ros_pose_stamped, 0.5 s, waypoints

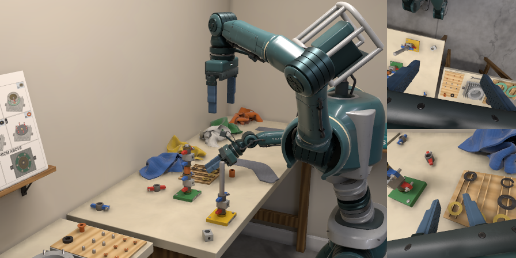R 578 -229 884, 69 45 -57, 54 -84 -1, 41. L 286 302 1308, 0 0 -100, 0 100 0, 110. Base. Camera -212 1429 1605, 44 -85 -29, -89 -46 0
right_pose: {position: {x: 0.5779, y: -0.2294, z: 0.8841}, orientation: {x: -0.850, y: -0.249, z: -0.444, w: 0.135}}
right_gripper: {position: 0.0410}
left_pose: {position: {x: 0.2862, y: 0.3025, z: 1.3078}, orientation: {x: -0.001, y: 1.000, z: -0.001, w: 0.001}}
left_gripper: {position: 0.1100}
base: {forward: 0.0000, left: 0.0000, turn_left: 0.000}

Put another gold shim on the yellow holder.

right_pose: {position: {x: 0.5885, y: -0.2239, z: 0.8461}, orientation: {x: -0.851, y: -0.250, z: -0.442, w: 0.135}}
left_pose: {position: {x: 0.2864, y: 0.3025, z: 1.3078}, orientation: {x: -0.001, y: 1.000, z: -0.001, w: 0.000}}
